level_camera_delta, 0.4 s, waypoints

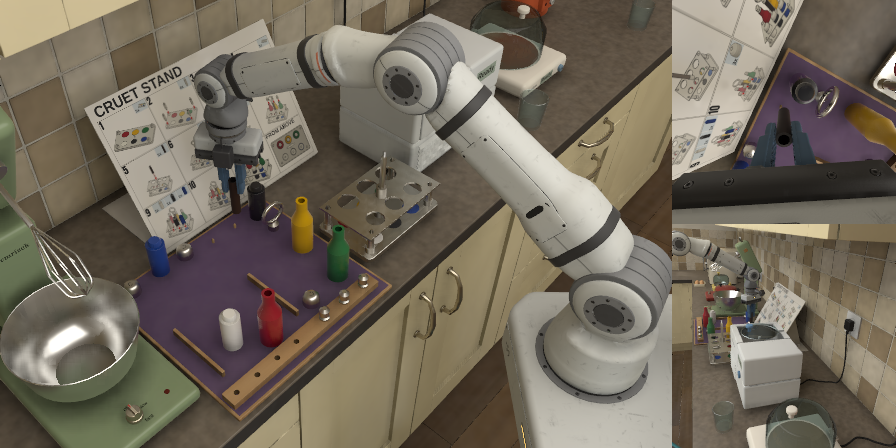R -175 895 1000, 0 100 0, 98 0 -18, 17. Base. Camera 1011, 1 70 71, 100 -1 0

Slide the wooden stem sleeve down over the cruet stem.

R598410512499450499495 B500500500
